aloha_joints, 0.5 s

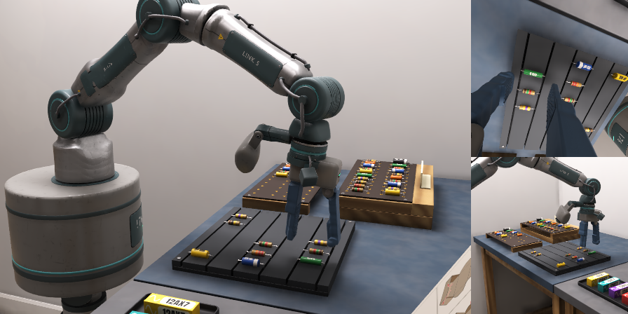R joints 41 51 68 -2 68 -107, 528 -435 51, -11 6 -99, -91 39 13, 61. Torso joints 161. Camera 392 -1283 394, 3 97 -23, 100 -3 -1
[0.707, 0.884, 1.182, -0.034, 1.195, -1.860, 0.67, 0.161]

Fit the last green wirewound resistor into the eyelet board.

[0.724, 0.924, 1.144, -0.040, 1.192, -1.875, 0.67, 0.161]
